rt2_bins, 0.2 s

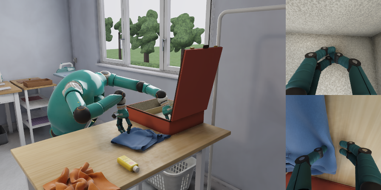R 437 -221 26, 16 -7 -98, -90 40 -17, 31, tips 0 -24 146, 12 24 147, -12 23 147. L 723 -42 20, 47 -30 -83, -54 -84 -1, 0, tips 0 -2 141, 12 -3 144, -12 10 136. Base. Camera 951 -1545 624, -28 93 -25, 96 28 -1

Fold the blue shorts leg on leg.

0 128 128 136 127 129 128 164 128 121 128 128 135 128 128 135 128 128 128 128 128 128 128 254 128 128 128 128 128 128 128 128 128 128 128 128
